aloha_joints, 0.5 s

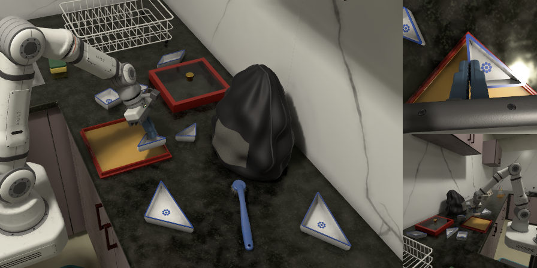R joints -19 12 123 -37 39 -89, 512 62 89, 29 -30 -91, -71 -71 1, 2. Torso joints 434. Base. Camera 74 -1092 1166, 36 66 -66, 89 -45 3
[-0.323, 0.210, 2.150, -0.641, 0.688, -1.551, 0.02, 0.434, 0.000, 0.000, 0.000]

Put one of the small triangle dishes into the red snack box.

[-0.329, 0.230, 2.158, -0.654, 0.674, -1.512, 0.00, 0.434, 0.000, 0.000, 0.001]
